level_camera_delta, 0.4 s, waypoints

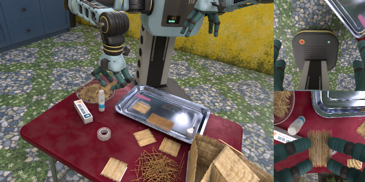R -53 379 563, -1 100 -1, 87 0 -50, 20, tips 19 -18 108, 19 18 109, -19 18 109, -19 -18 109. L 274 219 775, 0 100 0, -95 0 -30, 112, tips 19 66 131, 19 -66 131, -19 -66 131, -19 66 131. Camera 514, 5 56 83, 100 -9 0

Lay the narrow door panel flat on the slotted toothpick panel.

R569554548501502499485t500503498i500494497m500494497r500506497 L500500500
